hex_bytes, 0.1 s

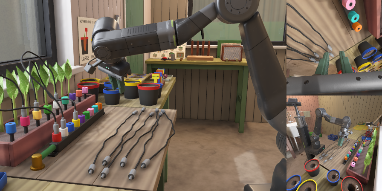R -88 190 972, 10 84 53, -77 -28 58, 24. Base. Camera 314, 0 22 98, 100 0 0

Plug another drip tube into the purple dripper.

7DF7CB8887D86FF6EBC8A800800800
